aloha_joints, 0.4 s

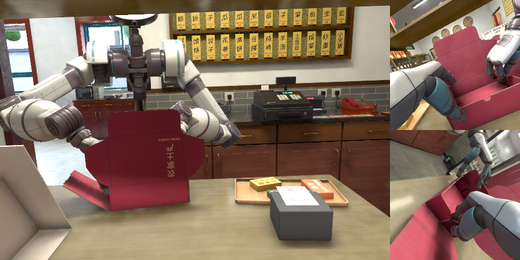R joints 77 42 -65 92 88 -55 -68, 764 -103 47, 37 5 -93, -12 99 1, 0, tips 19 46 152, 34 64 155, 6 63 152. L joints 37 32 -33 124 -2 -63 52, 691 92 100, 48 -19 -86, -88 -3 -48, 94, tips 20 -7 156, 33 -117 157, -4 -125 153. Torso joints 498. Base. Camera 1620 1 386, -96 18 -19, 19 98 -4
[0.649, 0.550, -0.576, 2.171, -0.039, -1.095, 0.913, 0.79, 0.020, -0.007, 0.156, 0.033, -0.117, 0.157, -0.004, -0.125, 0.153, 1.347, 0.736, -1.135, 1.599, 1.539, -0.951, -1.181, 0.00, 0.019, 0.046, 0.152, 0.034, 0.064, 0.155, 0.006, 0.063, 0.152, 0.498, 0.000, 0.000, 0.000]

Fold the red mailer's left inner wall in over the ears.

[0.826, 0.602, -0.671, 2.096, 0.268, -1.216, 0.743, 0.76, 0.021, -0.001, 0.155, 0.030, -0.122, 0.156, 0.006, -0.120, 0.155, 1.345, 0.723, -1.139, 1.577, 1.552, -0.961, -1.202, 0.00, 0.024, 0.072, 0.143, 0.029, 0.047, 0.147, 0.006, 0.060, 0.151, 0.497, 0.000, 0.000, 0.000]
